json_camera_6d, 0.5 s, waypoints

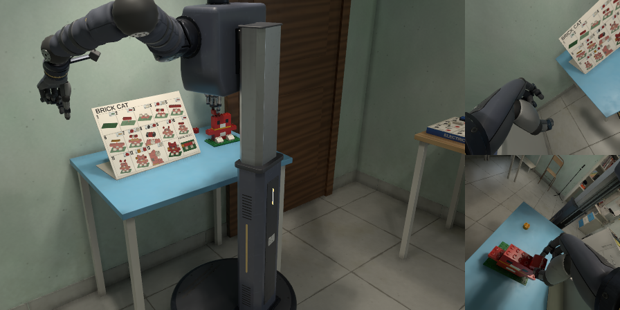R -83 -216 1959, 1 92 39, 54 32 -78, 14, tips 16 27 124, 15 68 125, 6 45 63, -10 43 56, -22 42 51. L -497 -126 1208, 1 92 39, 58 31 -75, 31, tips 15 -15 124, 15 -78 125, 6 -43 74, -10 -40 66, -21 -40 59. Base. Camera 722, -1 -92 -39
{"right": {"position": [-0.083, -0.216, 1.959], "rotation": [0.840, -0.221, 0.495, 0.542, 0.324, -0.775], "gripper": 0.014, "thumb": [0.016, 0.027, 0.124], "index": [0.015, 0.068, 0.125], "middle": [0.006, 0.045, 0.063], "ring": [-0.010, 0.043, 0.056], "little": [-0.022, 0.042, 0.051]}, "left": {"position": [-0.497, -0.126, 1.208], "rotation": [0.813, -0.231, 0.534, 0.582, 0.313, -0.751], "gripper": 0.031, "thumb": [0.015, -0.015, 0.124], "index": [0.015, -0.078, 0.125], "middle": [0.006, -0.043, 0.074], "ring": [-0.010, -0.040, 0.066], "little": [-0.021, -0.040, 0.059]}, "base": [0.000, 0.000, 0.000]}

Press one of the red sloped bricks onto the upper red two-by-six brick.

{"right": {"position": [-0.083, -0.207, 1.963], "rotation": [0.840, -0.222, 0.495, 0.542, 0.324, -0.775], "gripper": 0.000, "thumb": [0.018, 0.049, 0.117], "index": [0.018, 0.046, 0.118], "middle": [0.006, 0.045, 0.063], "ring": [-0.010, 0.043, 0.056], "little": [-0.022, 0.042, 0.051]}, "left": {"position": [-0.496, -0.126, 1.208], "rotation": [0.813, -0.231, 0.534, 0.582, 0.314, -0.751], "gripper": 0.031, "thumb": [0.015, -0.015, 0.124], "index": [0.015, -0.078, 0.125], "middle": [0.006, -0.043, 0.074], "ring": [-0.010, -0.040, 0.066], "little": [-0.021, -0.040, 0.059]}, "base": [0.000, 0.000, 0.000]}
